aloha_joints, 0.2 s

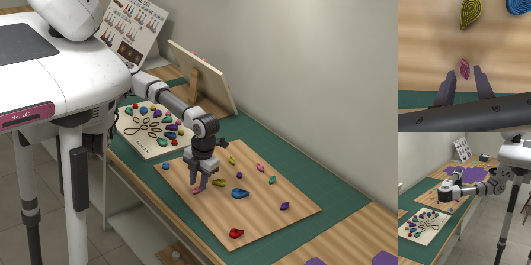R joints -48 89 92 135 93 89 -98, 560 -115 844, 1 0 -100, 17 -99 0, 31. Torso joints 600. Base. Camera -296 -977 1843, 58 60 -55, 77 -63 11
[-0.834, 1.551, 1.605, 2.363, 1.619, 1.561, -1.702, 0.28, 0.600, 0.000, 0.000, 0.000]

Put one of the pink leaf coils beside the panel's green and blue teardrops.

[-0.835, 1.541, 1.630, 2.362, 1.643, 1.551, -1.702, 0.28, 0.600, 0.000, 0.000, 0.000]
